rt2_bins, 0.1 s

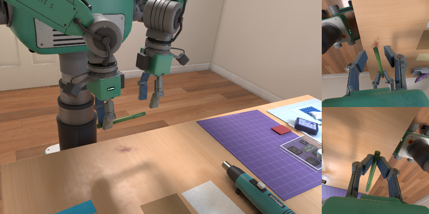R 433 -94 867, 0 5 -100, -100 0 0, 11. L 435 33 903, 0 -9 -100, 100 -1 0, 40. Camera 916 -345 1213, -66 58 -47, 61 78 11

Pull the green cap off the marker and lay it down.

0 128 128 128 128 128 128 255 128 125 121 128 128 128 168
